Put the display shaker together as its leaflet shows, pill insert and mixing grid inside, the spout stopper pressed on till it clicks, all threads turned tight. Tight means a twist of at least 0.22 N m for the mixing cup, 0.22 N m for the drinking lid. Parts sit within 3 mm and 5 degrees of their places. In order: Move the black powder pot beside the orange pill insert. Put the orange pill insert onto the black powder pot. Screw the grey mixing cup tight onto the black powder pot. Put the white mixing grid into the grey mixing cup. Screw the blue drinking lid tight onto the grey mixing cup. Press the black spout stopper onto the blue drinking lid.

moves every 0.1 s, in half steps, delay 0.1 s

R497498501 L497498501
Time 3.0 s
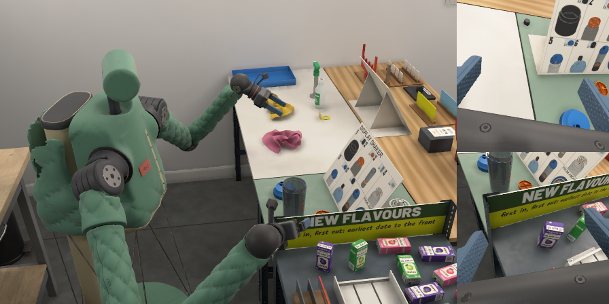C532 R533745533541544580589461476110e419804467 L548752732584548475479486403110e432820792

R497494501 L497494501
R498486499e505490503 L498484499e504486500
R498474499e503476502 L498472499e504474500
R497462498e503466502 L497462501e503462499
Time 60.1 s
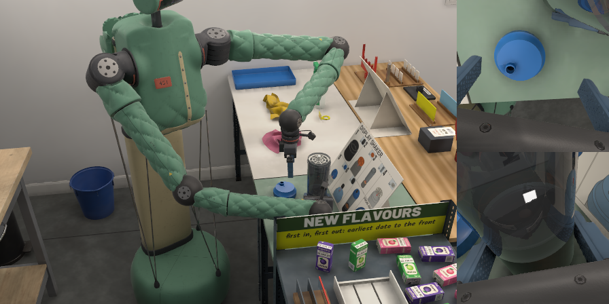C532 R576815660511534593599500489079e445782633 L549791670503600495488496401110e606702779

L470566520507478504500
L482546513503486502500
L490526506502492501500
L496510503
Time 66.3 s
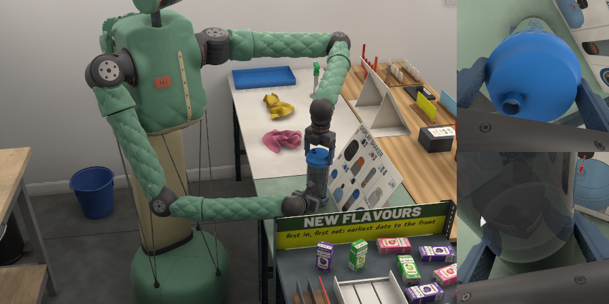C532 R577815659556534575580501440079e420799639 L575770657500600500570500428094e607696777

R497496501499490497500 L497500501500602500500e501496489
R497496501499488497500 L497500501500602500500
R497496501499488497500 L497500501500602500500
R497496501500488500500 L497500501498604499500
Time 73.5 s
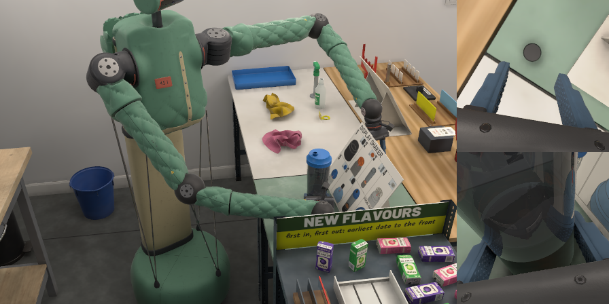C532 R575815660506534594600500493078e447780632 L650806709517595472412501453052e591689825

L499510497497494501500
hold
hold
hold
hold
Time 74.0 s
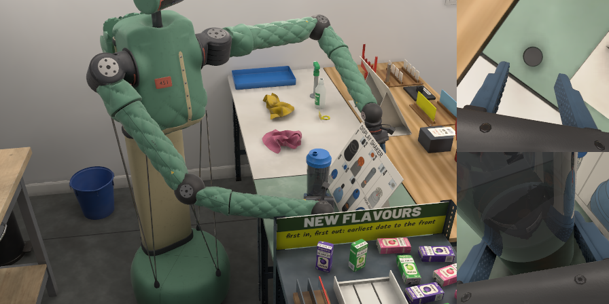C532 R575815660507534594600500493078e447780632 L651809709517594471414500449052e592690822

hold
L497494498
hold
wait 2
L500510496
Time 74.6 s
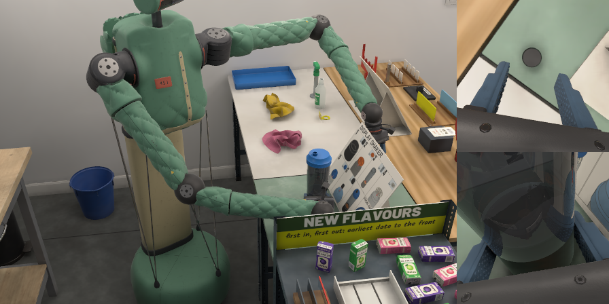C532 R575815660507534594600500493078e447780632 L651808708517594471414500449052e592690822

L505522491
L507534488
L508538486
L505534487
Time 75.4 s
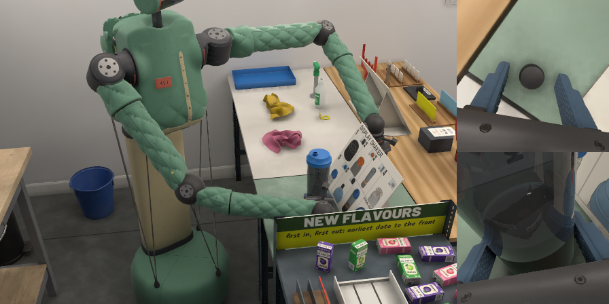C532 R575815660506534594600500493078e447780632 L653820704517594471414500449052e596694814

L497496501500500500461
L497496501
hold
hold
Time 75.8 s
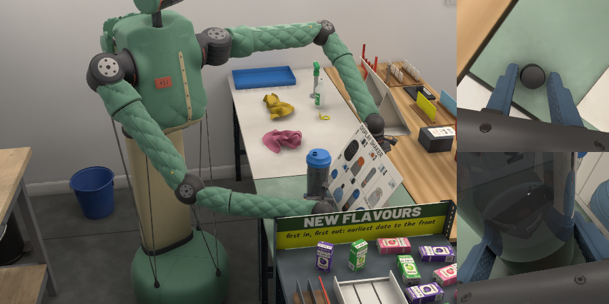C532 R575815660507534594600500493078e447780632 L653820705517594471414500449026e596694814

hold
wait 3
L496482500
L497464501
L499432502501500498500
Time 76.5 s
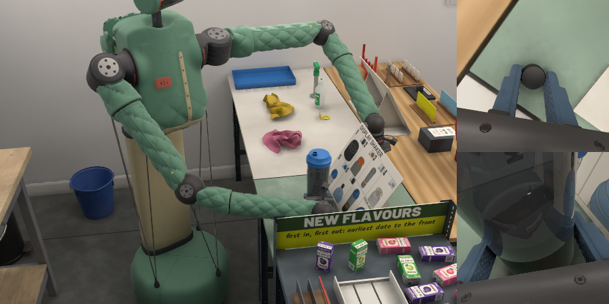C532 R575815660506534594600500493078e447780632 L653819705517594471414500449026e596694814

L498408503501502498500
L499386506504504497500
L499378506504506497500
L498376503505506496500
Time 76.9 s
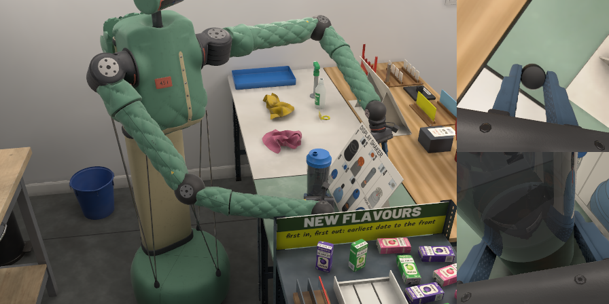C532 R575815660507534594600500493078e447780632 L654801705518594472413502450026e592690822

L493374501506504494500
L481376494506504494500
L469382490505504496500
L454388479506502497500
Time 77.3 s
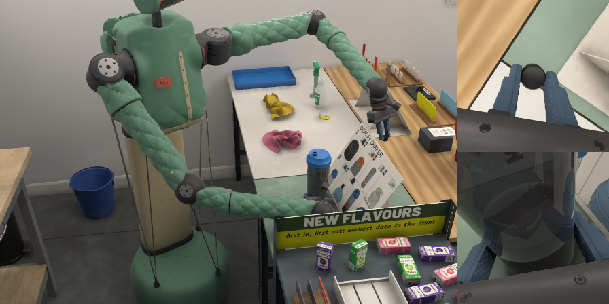C532 R575815660507534594600500493078e447780632 L652774705521595475412507453026e588686830

L440398471506502497500e507504492
L426414461504500497500e513506484
L413426454e515504477
L403438448e520500468
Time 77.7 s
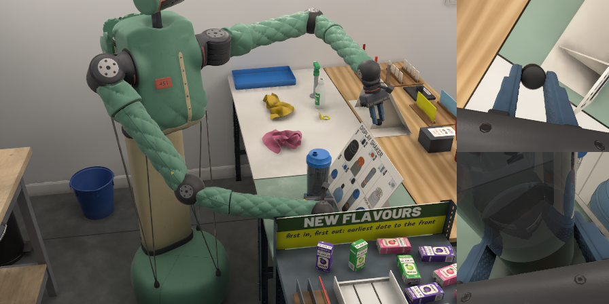C532 R575815660506534594600500493078e447780632 L640753700523595478412511455026e587686831

L397456447502498501500e523502463
L393468445501498503500
L390478443498498503500
L389488445495500504500
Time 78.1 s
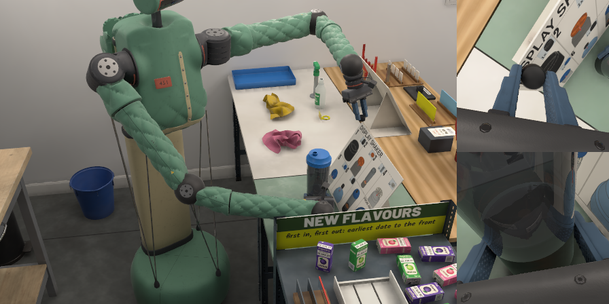C532 R575815660507534594600500493078e447780632 L619743688523595479412511454026e591686825

L390496446495500504500
Re517488507 L387504444495500504500e531504437
L387512444494500506500e532502431
L387518444494502506500
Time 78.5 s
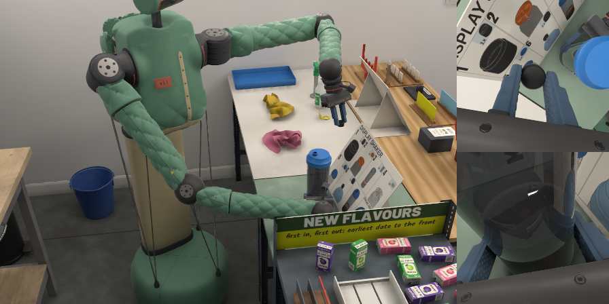C532 R575815660507534594600500493078e447780632 L595743676521595476412507453026e596687814

L395528446494504506500
L413532451495504504500
L436532460495502504500
L461526471
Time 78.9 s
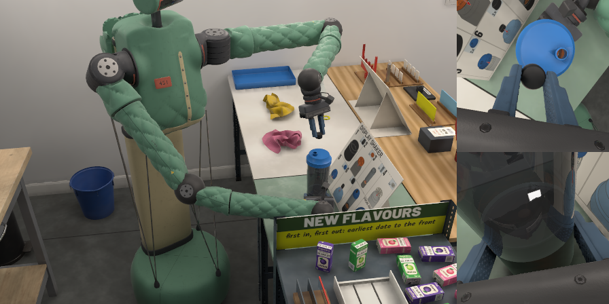C532 R575815660507534594600500493078e448780633 L574748664517595472411502454026e602689799

L480518482497502501500
L490508492
hold
hold
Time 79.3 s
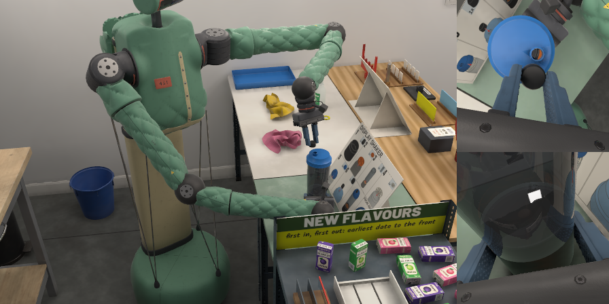C532 R575815660506534594600500493078e448780633 L569753660515594471411500455026e604691793

hold
hold
L502500488e504498484
L506504476e507500472
L508514473e508504470
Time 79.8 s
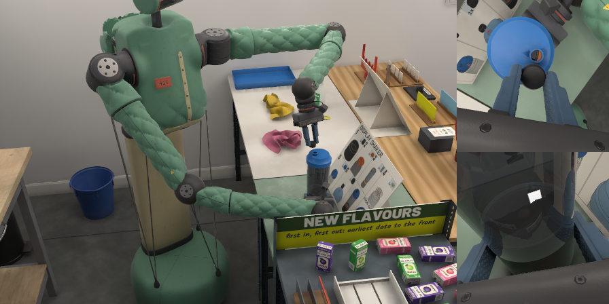C532 R575815660507534594600500493078e447780633 L569754659515594470411500455026e605690792

L504522480
L501522489
L498520499
L497516501
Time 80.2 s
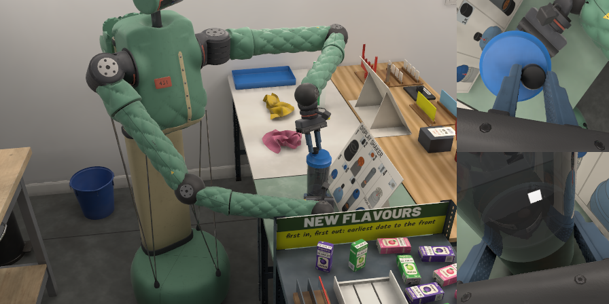C532 R575815660506534594600500493078e448779633 L571758654515594471411500455026e606691787

L496514500
L496514500
L498520499
L498522499
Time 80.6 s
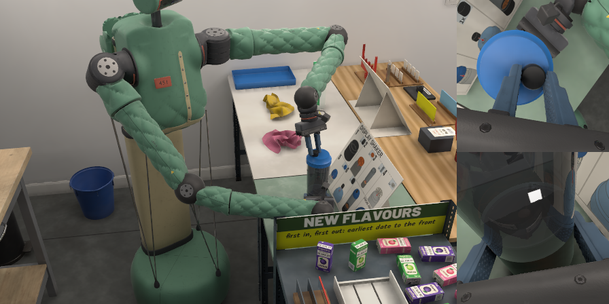C532 R575815660506534594600500493078e448779633 L571761654515594470411500455026e606692787

L498524499
hold
L498524499
hold
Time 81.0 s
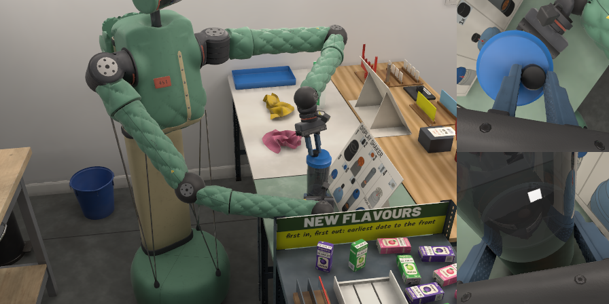C532 R575815660506534594600500493078e448779633 L571761654516594469411500455026e606692787

hold
L497508501
L496496503
L496492503
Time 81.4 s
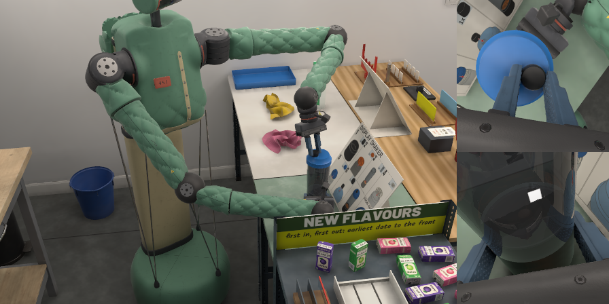C532 R575815660506534594600500493078e448779633 L571761654516594470411500455026e606693787

L496490503
L494490503
hold
hold
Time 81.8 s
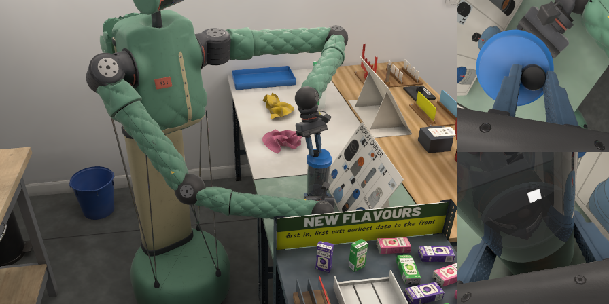C532 R576815660507534594600500493078e448780633 L571761654515594470411500455026e606693787

hold
R497500501500498500532 L497496501500500500518
L497498501
R497498501500500500500
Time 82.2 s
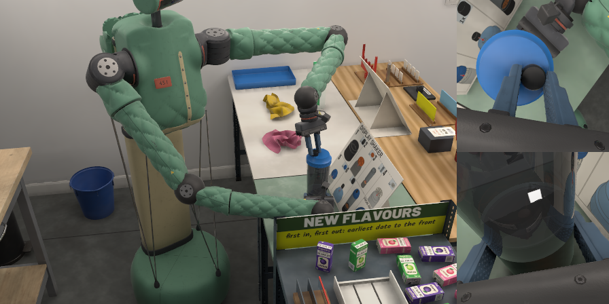C532 R575814660506534594600500493078e448779633 L571761654515594470411500455026e606692787

R496496500500502500500 L496494503
R496494495500508500500 L495484502
R497492489500518500500 L494468503500500500505
R493486476500534500500 L491442511
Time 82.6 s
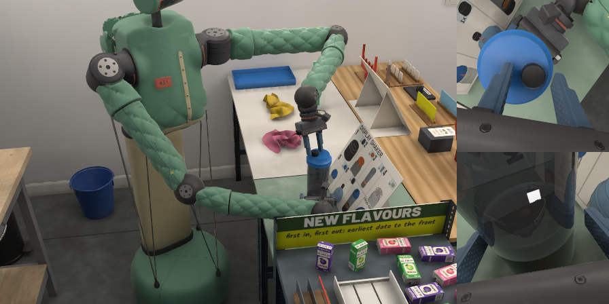C532 R575814659508534594600500491110e446780632 L571759654515594470411500455044e606692787

R485480462500548500500 L488418518500500500506
R471466454498560499500 L484414521e497474517
R457456449501564498500 L486424522500500500505
R451452457501552498500 L489446517
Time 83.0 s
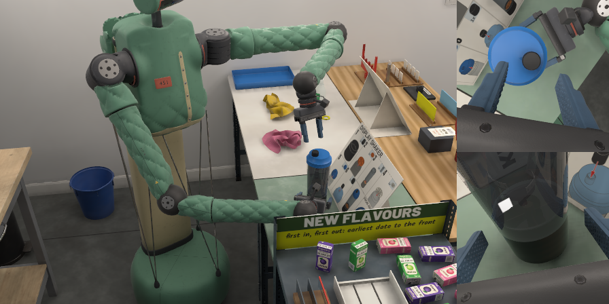C532 R572810652539535585591500459110e426792629 L569745657515594470411500455055e605688791

R456456464501536498500 L493466512
R471468477503520499500e461514504 L498484503
R483480486502508501500
R491490495500502500500
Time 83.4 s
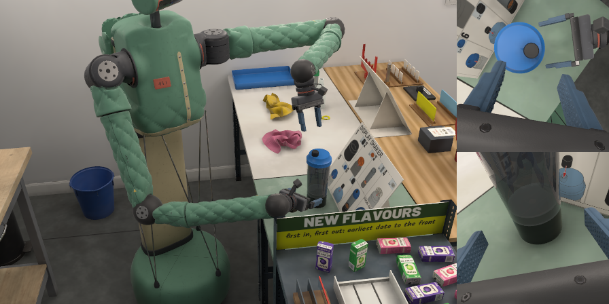C532 R564802644562534571575500434110e406800629 L567736660515594470411500455060e604686794

hold
L495496502
hold
hold
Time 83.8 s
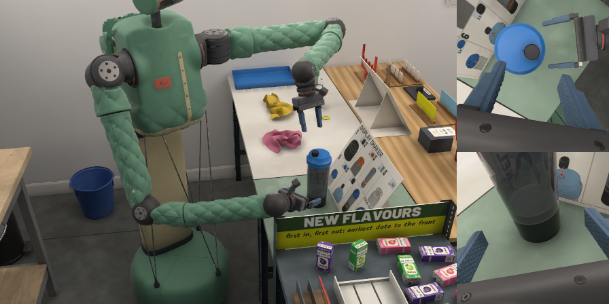C532 R563801643563534570575500433110e405800628 L568737660515594470411500455060e604686794

hold
L497498501
L496498503
R497496501
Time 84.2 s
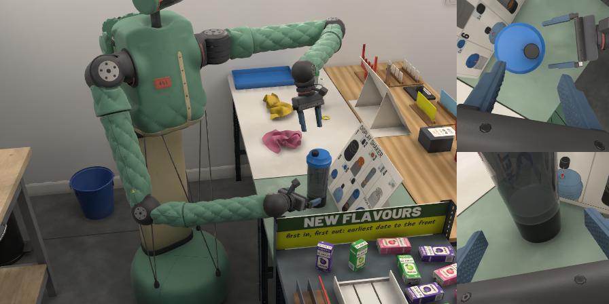C532 R563801643563534570575500433110e405800628 L568737660515594470411500455060e604686794

hold
hold
hold
hold
